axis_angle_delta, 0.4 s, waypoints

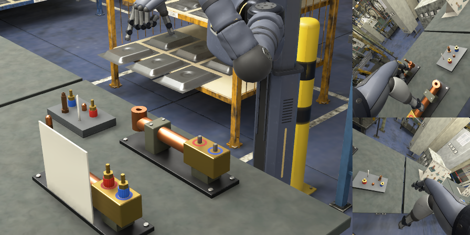R 498 -104 334, 0 0 -100, 100 0 0, 96, tips 15 -12 123, 21 106 124, 4 106 125, -13 107 122, -28 104 102. L 451 305 333, 0 0 -100, -100 0 0, 72, tips 15 12 123, 15 -105 124, 6 -44 79, -10 -40 69, -22 -38 66. Camera 861 1681 822, -29 -84 -46, -94 34 -1

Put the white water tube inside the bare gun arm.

right position: -0.2 -0.7 0.0
left position: 1.1 -1.1 -1.2; rotation: -0.01 0.01 -1.00 0.5; gripper: 5.4; thumb: 0.0 -1.2 0.1; index: 0.0 1.6 0.1; middle: 0.0 0.0 -0.5; ring: 0.0 0.0 -0.3; little: 0.1 -0.1 -0.6
